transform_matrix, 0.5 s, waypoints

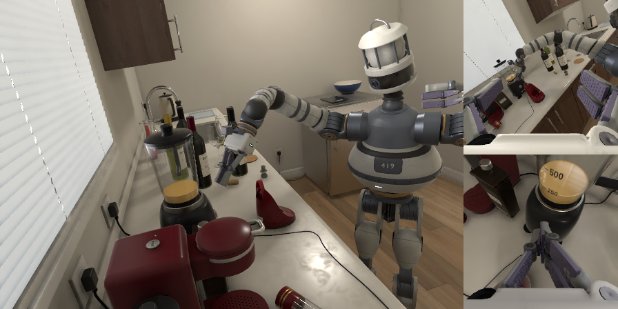R 588 -365 1092, 66 -20 -72, -24 -97 5, 0. L 265 98 1250, 11 -99 -7, -90 -7 -43, 120. Camera 1194 120 1451, -76 -55 -35, -54 83 -15
right matrix: 0.708 -0.240 0.664 0.588 -0.139 -0.969 -0.202 -0.365 0.692 0.051 -0.720 1.092; gripper: 0.000
left matrix: -0.424 -0.899 0.108 0.265 -0.109 -0.067 -0.992 0.098 0.899 -0.432 -0.070 1.250; gripper: 0.120

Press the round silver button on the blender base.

right matrix: 0.785 -0.249 0.567 0.583 -0.202 -0.968 -0.146 -0.350 0.586 -0.001 -0.811 1.021
left matrix: -0.423 -0.900 0.106 0.266 -0.109 -0.066 -0.992 0.098 0.900 -0.431 -0.070 1.249
